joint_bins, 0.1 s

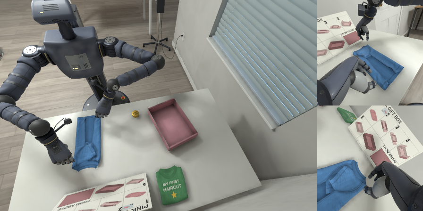R joints 83 27 -76 79 62 -67 28, 678 -87 874, 3 -5 -100, 91 41 1, 14, tips 15 27 125, 15 68 126, 6 44 74, -9 40 66, -21 39 60. L joints 89 55 -92 128 69 -46 64, 447 64 872, -15 -39 -91, -91 42 -3, 14, tips 15 -26 124, 15 -68 126, 7 -43 74, -10 -40 66, -22 -39 60. Torso joints 555. Base. Camera 955 269 1677, -50 18 -85, 27 96 5

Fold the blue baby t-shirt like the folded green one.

125 132 133 123 142 133 110 37 128 128 128 128 128 128 128 128 128 128 128 128 128 128 128 131 127 128 125 132 124 119 39 128 128 128 128 128 128 128 128 128 128 128 128 128 128 128 128 128 128 128
